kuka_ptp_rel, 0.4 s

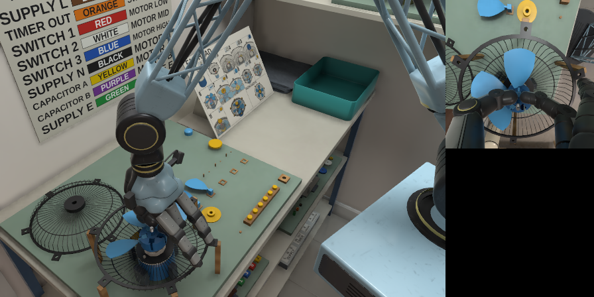R joints -23 33 25 119 -23 34 -136, 465 387 147, -2 -1 -100, -94 -33 2, 3, tips 0 -16 158, 30 114 165, 0 11 160, -30 125 156. Torso joints 596. Base. Camera -1 584 763, 61 -49 -63, -61 -79 2

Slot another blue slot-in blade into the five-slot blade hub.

PTP_REL {A1 0.05, A2 -0.10, A3 0.06, A4 0.05, A5 0.04, A6 0.06, A7 -0.02}
GRIP(5.3)
SET_thumb({thumb_x 0.0, thumb_y -6.0, thumb_z 2.6})
SET_index({index_x 0.0, index_y 0.2, index_z -0.1})
SET_middle({middle_x 0.0, middle_y 7.9, middle_z 3.6})
SET_ring({ring_x 0.0, ring_y 0.9, ring_z 0.1})
